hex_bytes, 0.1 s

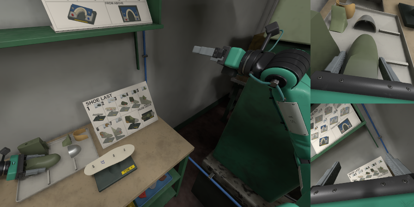R 174 140 456, -61 7 79, 75 39 54, 110. L -599 678 364, 68 55 48, 58 0 -81, 80. Base. Head -14 37. Camera 706, 0 61 79, 100 0 0

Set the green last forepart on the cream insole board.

8008008008008008000008D082A7CA8008008005C9800800800800800
